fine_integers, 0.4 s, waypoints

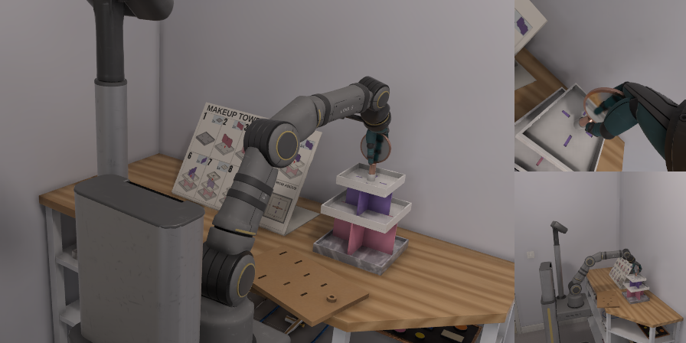R 612 -45 258, 3 1 -100, 100 2 3, 28, tips 12 18 104, 18 58 105, 3 58 105. Base. Camera -726 -580 736, 78 51 -36, 57 -82 6
61231,-4535,25771,21887,22326,421,2796,1229,1772,10412,1804,5806,10494,325,5850,10511,0,0,0

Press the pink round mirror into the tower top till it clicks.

61224,-4623,26241,21881,22321,420,3185,1282,1735,10413,1801,6161,10501,321,6198,10526,16,-5,0
